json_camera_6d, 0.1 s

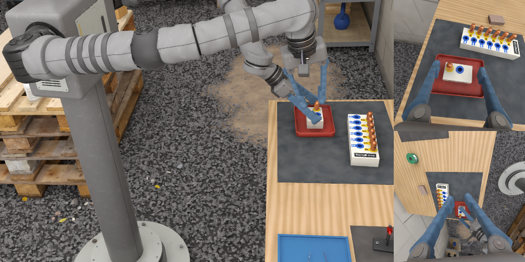R 290 -81 1188, 29 72 63, -96 24 17, 28. L 378 -72 1521, 77 57 30, -14 60 -79, 100. Camera 925, -9 -80 -59
{"right": {"position": [0.290, -0.081, 1.188], "rotation": [0.029, 0.648, -0.761, -0.956, 0.241, 0.168], "gripper": 0.028}, "left": {"position": [0.378, -0.072, 1.521], "rotation": [0.627, -0.566, -0.535, -0.135, 0.598, -0.790], "gripper": 0.100}}

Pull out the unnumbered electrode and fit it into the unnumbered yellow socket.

{"right": {"position": [0.290, -0.081, 1.188], "rotation": [0.029, 0.650, -0.760, -0.956, 0.241, 0.169], "gripper": 0.028}, "left": {"position": [0.347, -0.114, 1.495], "rotation": [0.628, -0.565, -0.535, -0.134, 0.598, -0.790], "gripper": 0.100}}
